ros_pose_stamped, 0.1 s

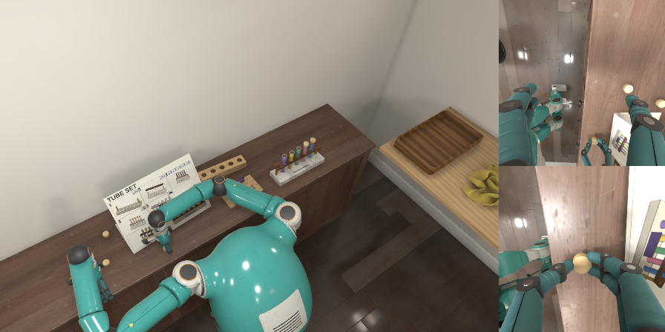R 371 215 837, -1 1 -100, 100 0 -1, 18, tips 0 -19 145, 12 15 146, -12 16 147. L 298 502 976, 0 -1 -100, 100 1 0, 126, tips 0 75 145, 12 -74 147, -12 -74 147. Base. Camera -480 374 2382, 52 -37 -77, -56 -83 2
right_pose: {position: {x: 0.3709, y: 0.2154, z: 0.8367}, orientation: {x: -0.707, y: -0.707, z: 0.000, w: 0.007}}
right_gripper: {position: 0.0177}
right_thumb: {thumb_x: 0.0000, thumb_y: -0.0195, thumb_z: 0.1447}
right_index: {index_x: 0.0115, index_y: 0.0151, index_z: 0.1460}
right_middle: {middle_x: -0.0115, middle_y: 0.0156, middle_z: 0.1466}
left_pose: {position: {x: 0.2979, y: 0.5022, z: 0.9763}, orientation: {x: 0.703, y: 0.711, z: -0.003, w: 0.004}}
left_gripper: {position: 0.1261}
left_thumb: {thumb_x: 0.0000, thumb_y: 0.0751, thumb_z: 0.1454}
left_index: {index_x: 0.0115, index_y: -0.0741, index_z: 0.1465}
left_middle: {middle_x: -0.0115, middle_y: -0.0741, middle_z: 0.1465}
base: {forward: 0.0000, left: 0.0000, turn_left: 0.000}

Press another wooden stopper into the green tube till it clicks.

right_pose: {position: {x: 0.3734, y: 0.1891, z: 0.8597}, orientation: {x: -0.707, y: -0.707, z: 0.000, w: 0.007}}
right_gripper: {position: 0.0030}
right_thumb: {thumb_x: 0.0000, thumb_y: 0.0009, thumb_z: 0.1358}
right_index: {index_x: 0.0115, index_y: 0.0011, index_z: 0.1401}
right_middle: {middle_x: -0.0115, middle_y: -0.0006, middle_z: 0.1399}
left_pose: {position: {x: 0.2978, y: 0.5021, z: 0.9764}, orientation: {x: 0.703, y: 0.711, z: -0.003, w: 0.004}}
